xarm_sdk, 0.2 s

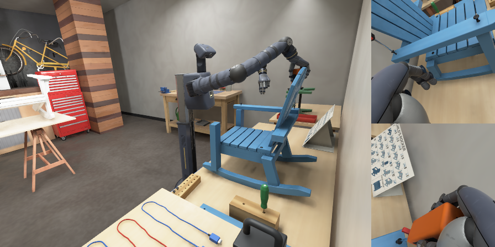R 672 -116 546, 0 -1 -100, 87 50 0, 37, tips 18 20 124, 21 71 125, 5 73 125, -13 64 122, -28 67 109. L 480 163 433, 0 0 -100, -21 98 0, 74, tips 15 -2 125, 24 -91 126, 7 -91 126, -10 -40 65, -21 -39 60. Base. Camera 494 -1383 664, -39 87 -30, 92 38 -7
right.set_servo_cartesian([672.1, -115.8, 546.3, -179.8, 0.4, 120.0])
right.set_gripper_position(326)
right.move_thumb(17.8, 19.9, 124.3)
right.move_index(20.5, 70.7, 125.2)
right.move_middle(4.6, 72.7, 125.4)
right.move_ring(-12.6, 64.5, 122.1)
right.move_little(-27.5, 66.9, 109.2)
left.set_servo_cartesian([480.0, 162.9, 432.7, -180.0, 0.2, -168.1])
left.set_gripper_position(653)
left.move_thumb(15.0, -2.2, 124.7)
left.move_index(24.1, -91.0, 125.7)
left.move_middle(6.6, -90.9, 125.7)
left.move_ring(-9.5, -39.7, 65.4)
left.move_little(-21.3, -38.9, 59.8)
base.move(0.0, 0.0, 0.0)

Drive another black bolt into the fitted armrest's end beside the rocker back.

right.set_servo_cartesian([672.3, -115.7, 554.1, -179.7, 0.3, 120.0])
right.set_gripper_position(195)
right.move_thumb(18.8, 51.9, 114.3)
right.move_index(20.1, 53.5, 120.5)
right.move_middle(4.9, 60.5, 121.5)
right.move_ring(-12.2, 62.8, 121.3)
right.move_little(-27.4, 66.8, 109.2)
left.set_servo_cartesian([480.3, 163.0, 432.4, -180.0, 0.2, -168.1])
left.set_gripper_position(652)
left.move_index(24.0, -91.2, 125.7)
left.move_middle(6.6, -91.1, 125.8)
left.move_little(-20.6, -39.0, 59.4)
